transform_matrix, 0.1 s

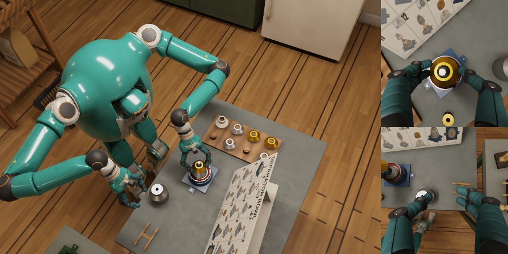R 432 -270 200, 47 13 -87, 26 -97 0, 46, tips 0 -32 145, 12 31 146, -12 31 147. L 490 -4 102, 50 -18 -85, -47 -88 -9, 52, tips 0 36 146, 12 -31 146, -12 -36 147. Base. Camera 950 -455 1397, -40 37 -84, 76 65 -7
right matrix: 0.845 0.256 0.469 0.432 0.222 -0.967 0.127 -0.270 0.486 -0.004 -0.874 0.200; gripper: 0.046; thumb: 0.000 -0.032 0.145; index: 0.012 0.031 0.146; middle: -0.012 0.031 0.147
left matrix: 0.728 -0.470 0.498 0.490 -0.442 -0.878 -0.182 -0.004 0.523 -0.088 -0.848 0.102; gripper: 0.052; thumb: 0.000 0.036 0.146; index: 0.012 -0.031 0.146; middle: -0.012 -0.036 0.147
base: 0.000 0.000 0.000

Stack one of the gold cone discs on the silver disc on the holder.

right matrix: 0.845 0.256 0.469 0.432 0.222 -0.967 0.128 -0.269 0.486 -0.004 -0.874 0.200; thumb: 0.000 -0.031 0.146
left matrix: 0.728 -0.470 0.498 0.489 -0.443 -0.878 -0.182 -0.003 0.523 -0.088 -0.848 0.099; gripper: 0.037; thumb: 0.000 0.033 0.145; middle: -0.012 -0.031 0.146
